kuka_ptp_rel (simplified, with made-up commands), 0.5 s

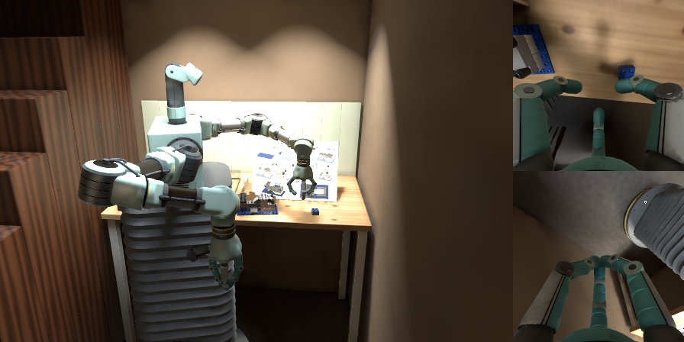R joints 68 124 -82 134 -115 87 83, 148 -518 170, 1 -1 -100, 14 99 0, 0, tips 0 -6 146, 7 6 146, -6 6 147. L joints 85 34 -98 89 -122 95 48, 539 189 90, -1 0 -100, 93 37 -1, 52, tips 0 34 134, 29 -17 134, -30 -17 134. Torso joints 409. Base. Camera 107 -1402 810, 13 93 -34, 99 -14 -1

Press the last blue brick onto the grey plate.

R: PTP_REL {A1 0.03, A2 0.15, A3 0.06, A4 0.26, A5 -0.04, A6 0.04, A7 0.11}
L: PTP_REL {A1 -2.26, A2 -6.58, A3 -0.04, A4 -13.32, A5 1.40, A6 -2.15, A7 -6.03}
L: GRIP(50.5)
L: SET_thumb({thumb_x 0.0, thumb_y -1.0, thumb_z -0.7})
L: SET_middle({middle_x 1.7, middle_y 0.4, middle_z -0.3})
